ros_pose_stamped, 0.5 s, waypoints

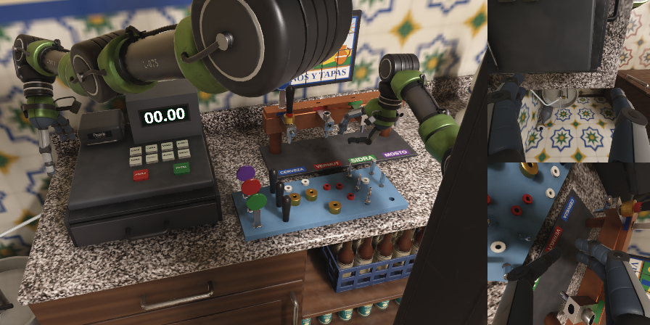R 587 -150 1058, 41 53 -74, 60 46 66, 20, tips 0 -19 146, 12 18 147, -12 18 147. L 580 627 1149, 0 0 -100, -99 12 0, 126, tips 0 75 145, 12 -74 147, -12 -74 147. Base. Camera -289 327 1687, 79 -15 -60, -21 -98 -4
right_pose: {position: {x: 0.5865, y: -0.1504, z: 1.0582}, orientation: {x: 0.385, y: 0.851, z: 0.348, w: 0.084}}
right_gripper: {position: 0.0201}
right_thumb: {thumb_x: 0.0000, thumb_y: -0.0190, thumb_z: 0.1455}
right_index: {index_x: 0.0115, index_y: 0.0182, index_z: 0.1469}
right_middle: {middle_x: -0.0115, middle_y: 0.0182, middle_z: 0.1467}
left_pose: {position: {x: 0.5797, y: 0.6273, z: 1.1493}, orientation: {x: 0.663, y: -0.749, z: 0.000, w: 0.001}}
left_gripper: {position: 0.1261}
left_thumb: {thumb_x: 0.0000, thumb_y: 0.0752, thumb_z: 0.1454}
left_index: {index_x: 0.0115, index_y: -0.0741, index_z: 0.1465}
left_middle: {middle_x: -0.0115, middle_y: -0.0741, middle_z: 0.1465}
base: {forward: 0.0000, left: 0.0000, turn_left: 0.000}

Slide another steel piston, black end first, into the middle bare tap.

right_pose: {position: {x: 0.5585, y: -0.1784, z: 1.0238}, orientation: {x: 0.702, y: 0.641, z: 0.290, w: 0.105}}
right_gripper: {position: 0.0205}
right_thumb: {thumb_x: 0.0000, thumb_y: -0.0186, thumb_z: 0.1454}
right_index: {index_x: 0.0115, index_y: 0.0183, index_z: 0.1469}
right_middle: {middle_x: -0.0115, middle_y: 0.0183, middle_z: 0.1467}
left_pose: {position: {x: 0.5798, y: 0.6274, z: 1.1495}, orientation: {x: 0.663, y: -0.749, z: 0.000, w: 0.001}}
